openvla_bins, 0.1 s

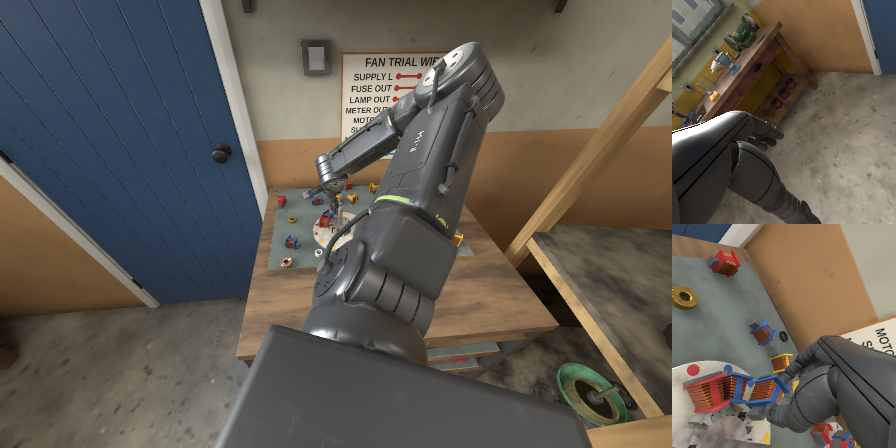R -3 -70 749, 25 66 71, -27 -65 71, 14, tips 12 22 104, 12 58 105, 5 37 53, -9 36 47, -18 35 43. L -505 399 71, 0 73 68, 97 18 -19, 81, tips 13 10 103, 18 -89 104, 3 -90 105, -11 -90 102, -24 -88 86. Base. Head -75 43. Camera 1406, 0 -73 -68

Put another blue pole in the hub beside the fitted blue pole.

128 129 129 128 128 128 0 128 128 128 128 128 128 128 128 128 128 128 128 128 128 128 128 128 128 128 128 128 255 128 128 128 128 128 128 128 128 128 128 128 128 128 128 128 128 128 128 128 128
